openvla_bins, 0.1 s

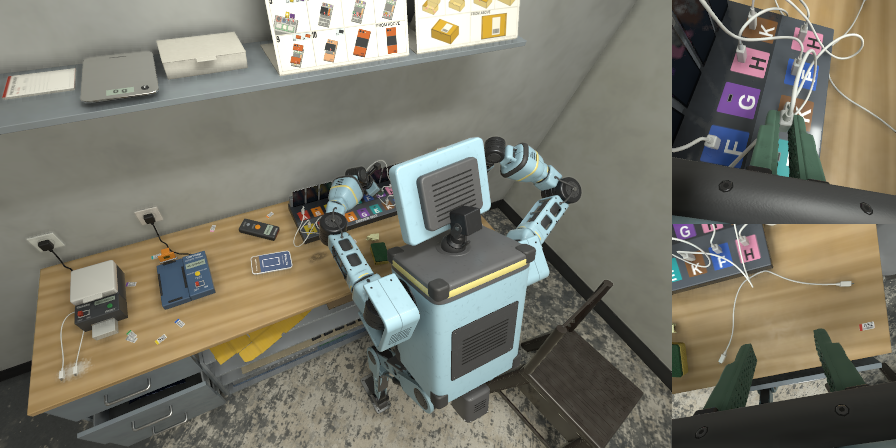R 520 -176 1364, -18 40 90, 91 -27 30, 56. L 203 -150 1542, 58 24 78, 42 74 -53, 10. Base. Camera 2036, 6 -62 -78

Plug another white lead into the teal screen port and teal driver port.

128 128 128 128 128 128 129 124 137 133 128 130 127 0 128 128 128
